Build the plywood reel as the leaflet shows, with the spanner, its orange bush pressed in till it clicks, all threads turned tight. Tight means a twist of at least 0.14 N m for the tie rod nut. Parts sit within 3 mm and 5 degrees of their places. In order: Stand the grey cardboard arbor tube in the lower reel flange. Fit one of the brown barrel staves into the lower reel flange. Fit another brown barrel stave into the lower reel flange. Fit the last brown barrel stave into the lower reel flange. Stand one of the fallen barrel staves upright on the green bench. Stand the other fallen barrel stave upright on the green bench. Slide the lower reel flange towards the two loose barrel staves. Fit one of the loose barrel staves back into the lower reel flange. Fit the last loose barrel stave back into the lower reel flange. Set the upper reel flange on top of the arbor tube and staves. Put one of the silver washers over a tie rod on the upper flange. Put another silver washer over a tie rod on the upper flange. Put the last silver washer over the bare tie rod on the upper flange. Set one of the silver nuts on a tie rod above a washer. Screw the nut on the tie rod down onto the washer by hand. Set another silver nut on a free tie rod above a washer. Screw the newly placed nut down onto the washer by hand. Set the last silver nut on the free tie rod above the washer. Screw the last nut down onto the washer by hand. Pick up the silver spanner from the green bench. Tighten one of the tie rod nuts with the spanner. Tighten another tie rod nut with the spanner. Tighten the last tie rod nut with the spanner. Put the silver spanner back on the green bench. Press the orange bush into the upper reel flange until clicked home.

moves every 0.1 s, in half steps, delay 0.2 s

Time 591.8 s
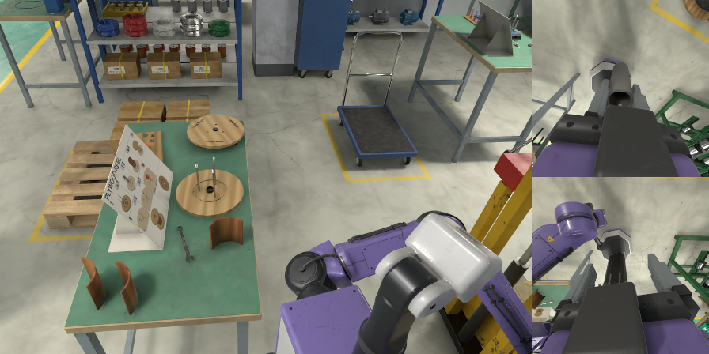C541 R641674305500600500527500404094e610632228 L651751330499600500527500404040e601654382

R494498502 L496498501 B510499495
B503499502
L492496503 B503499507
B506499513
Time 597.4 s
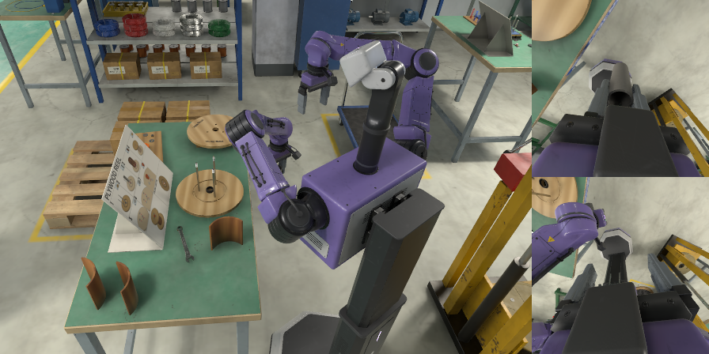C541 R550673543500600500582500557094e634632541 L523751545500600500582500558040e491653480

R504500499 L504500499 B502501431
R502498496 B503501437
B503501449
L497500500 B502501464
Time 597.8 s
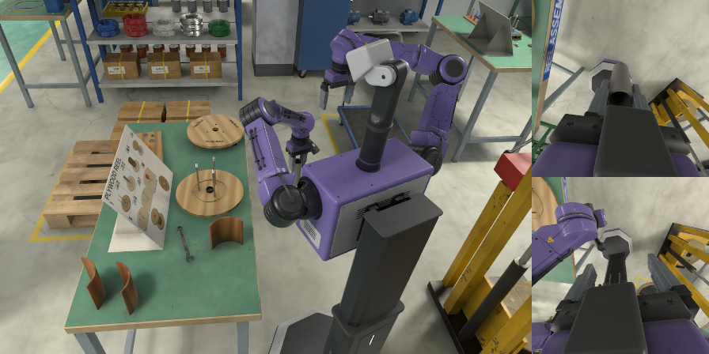C541 R572674548500600500592500540094e652632529 L545751555500600500591500540040e501653497

R494500499 L496500501e493504501 B501501481
R494500499
L494498499
hold
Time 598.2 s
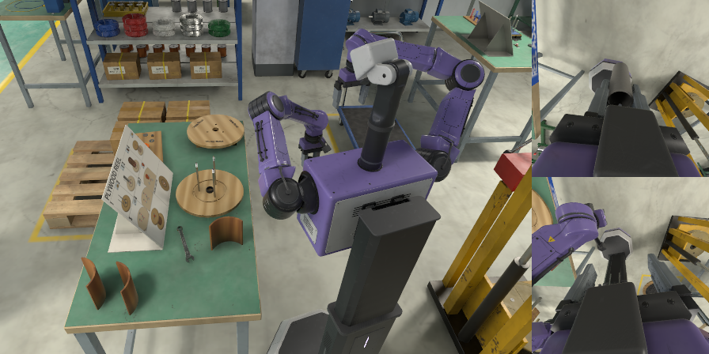C541 R579674548500600500594500534094e658632524 L553751557500600500594500534040e504654503

L497500500
hold
hold
hold
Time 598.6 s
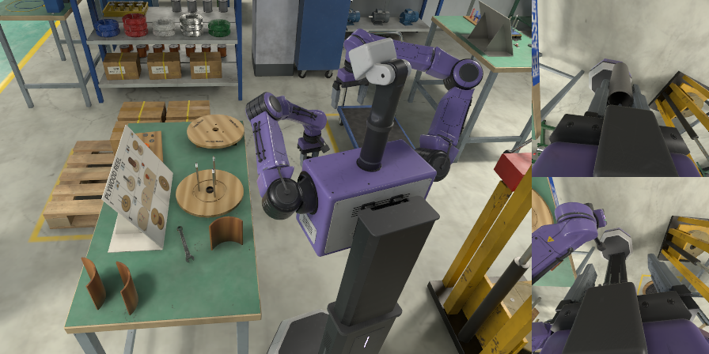C541 R578674549500600500594500534094e657632524 L552751557500600500594500534040e504654503

hold
L494476499 B500500500
L486452498500498500500
L463424496500496500500
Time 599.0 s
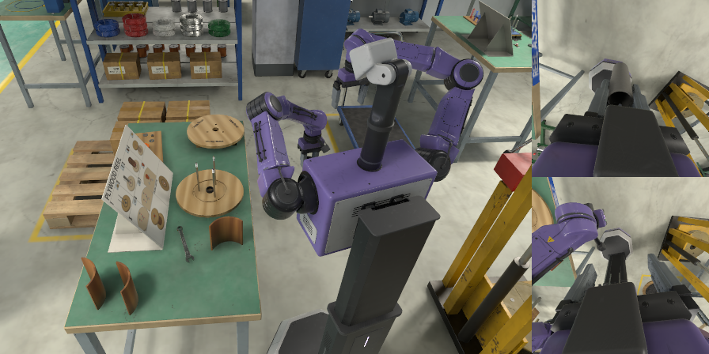C541 R578674549500600500594500534094e657632524 L552750557500600500594500534040e503654503

L436412490500494500500e445450457
L404416484500492500500e425452447
L380428483500490500500e413460441
L365440481500490500500e409468437
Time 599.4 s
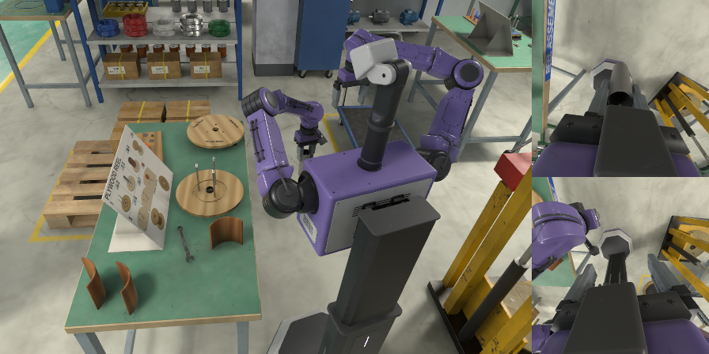C541 R578674549500600500594500534094e657632524 L544738556500600500593500537040e497646497

L360446481497490500500e411476433
L357448480498490501500e415482432
L359450479498490501500
L357450478498488501500
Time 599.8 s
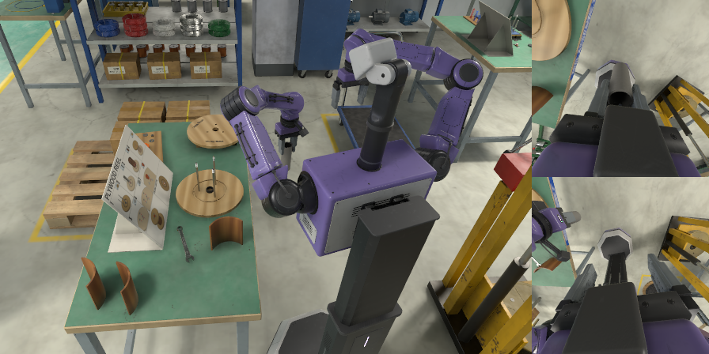C541 R578674549500600500594500534094e657632524 L523729553500600501591500542040e483642487

L356450479498488501500e433496428
L357450480500488500500e437502430
L357450480500488500500e442506433
L357450480498488501500e449506439
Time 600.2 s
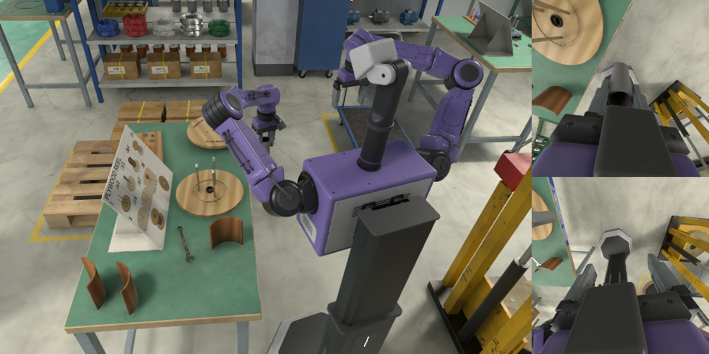C541 R578674549500600500594500534094e657632524 L501721550500600501588500547040e472640475

L356450479498488501500e455508444
L356450479498490501500e462510449
L357452480498490501500e467512455
L360456481498490501500e473514463
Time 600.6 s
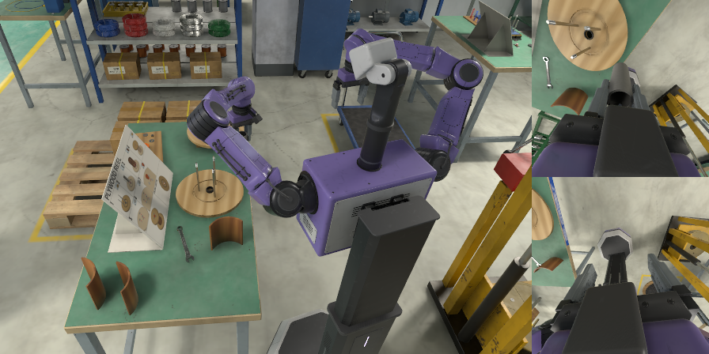C541 R578674549500600500594500534094e657632524 L479713547500600501585499553040e464642465

L368466482498490501500e475516471
L388496484498492501500
L410532487500492500500
L443576492
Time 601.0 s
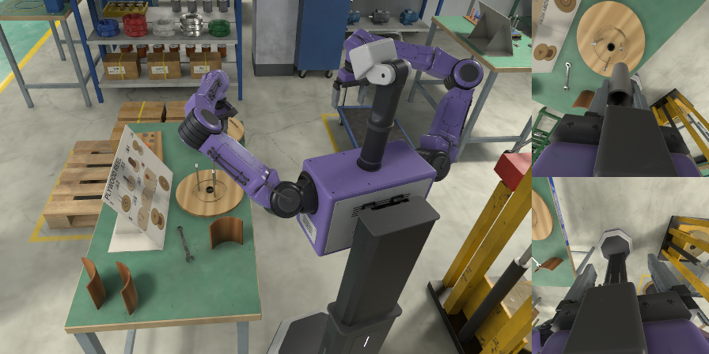C541 R578673549500600500594500534094e657632524 L458708544500600500582500557040e460644460

L468612495
L485634497e478548515
L494644499e481552521
L499640498e483552524
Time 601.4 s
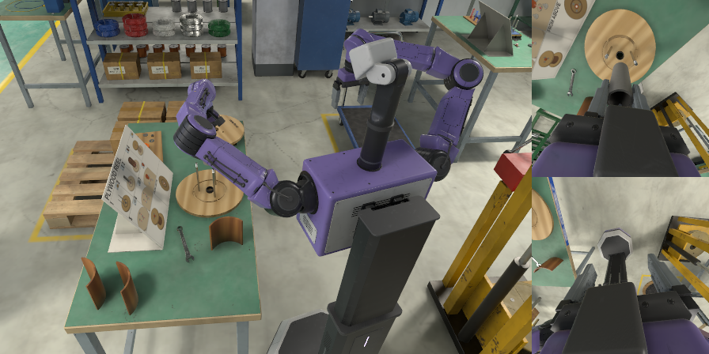C541 R578674549500600500594500534094e657632524 L451722543501600500581499559040e456650461

L500630500e487548523
L502604499
L502576499
L502544499
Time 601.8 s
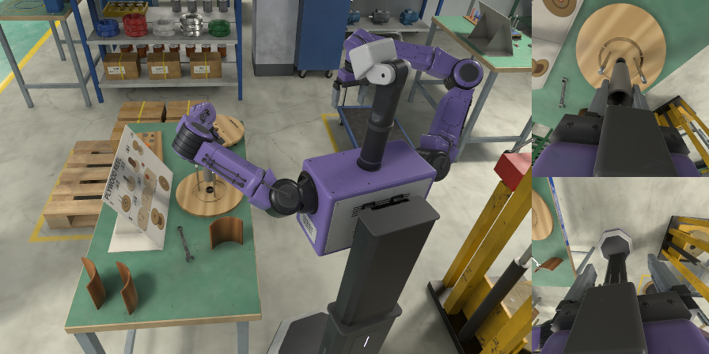C541 R578674549500600500594500534094e657632524 L450743543501600500581500559040e454657465

hold
hold
hold
hold
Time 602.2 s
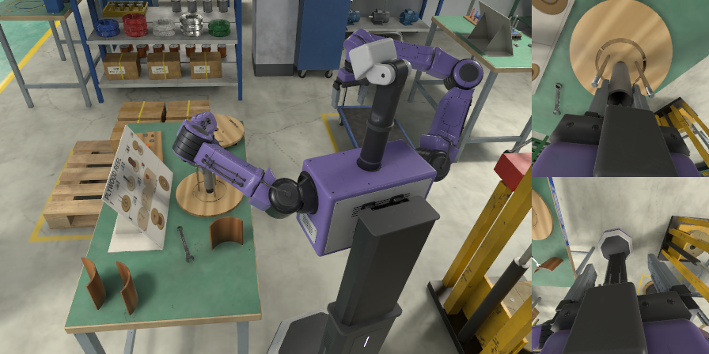C541 R578674549500600500594500534094e657632524 L451748543500600500581500559040e454659466

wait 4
L501510502498500501500
L501522502
L501530502
L501530502
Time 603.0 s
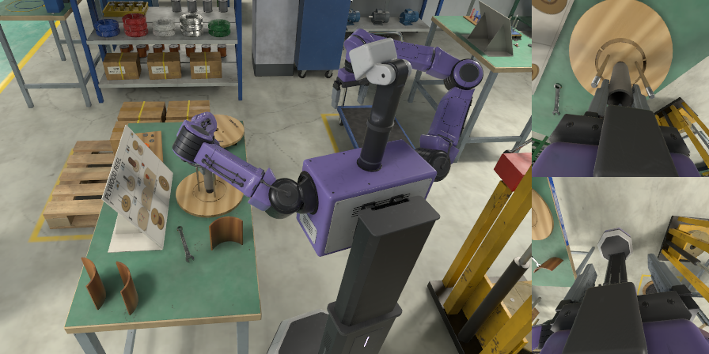C541 R578674549500600500594500534094e657632524 L451750543500600500581500559040e454660467

L501528502
L500524500
L500516500
hold
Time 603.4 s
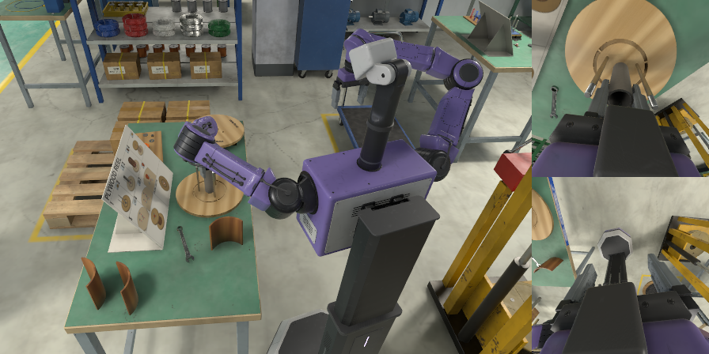C541 R578674549500600500594500534094e657632524 L451755543500600499581500559040e454661468

hold
hold
hold
L500506500499500498514
hold
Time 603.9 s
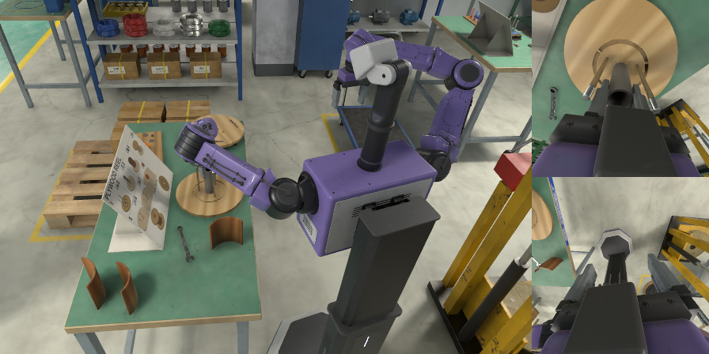C541 R578674548500600500594500534094e657632524 L451755543500600500581500559040e454662468

hold
hold
L500484500
L502462499e498488488
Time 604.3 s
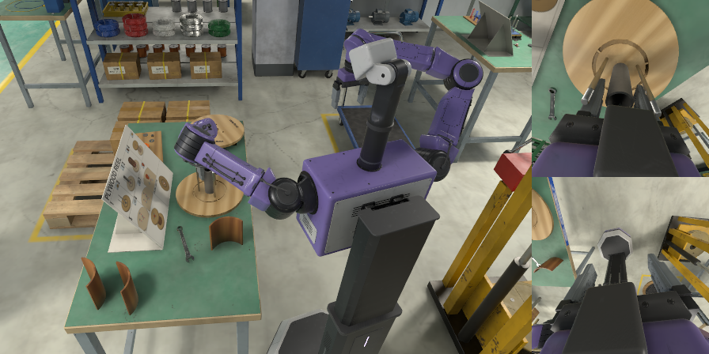C541 R578674549500600500594500534094e657632524 L451756543500600499581500559054e454662469

L500432500e499476480
L500406500e502466473
L495396491500500500497e500462464
L490404475e496466452
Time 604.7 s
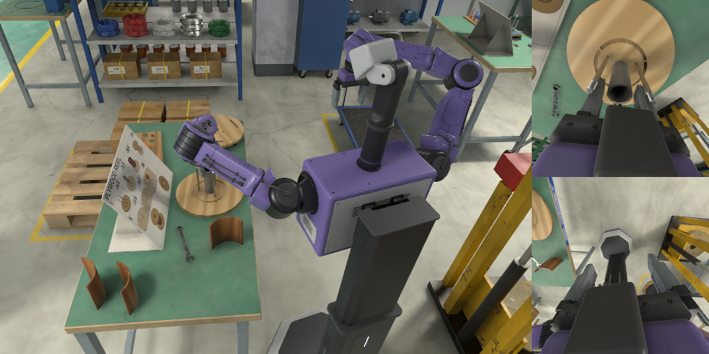C541 R578674549500600500594500534094e657632524 L451745543500600500581500559054e454659466

L479428445498502501497e484478431
L468458411498504501497e471498403
L455482382498506501497
L448498363499508498497
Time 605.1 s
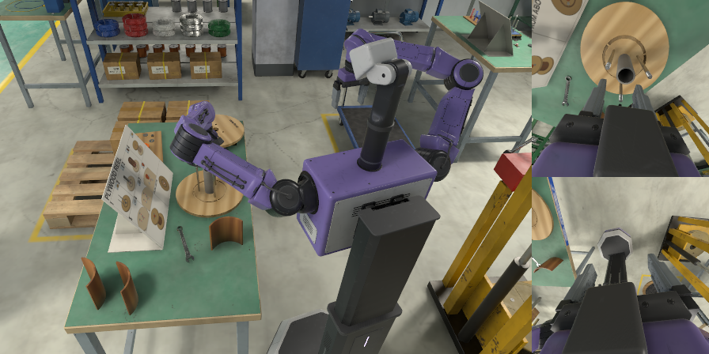C541 R578674549500600500594500534094e657632524 L448734537500600500581501558048e452655456

L447504356499508498497e464578345
L450508353499510498497e469636338
L455510360499510498500e483702353
L457510368497512500500e507726380
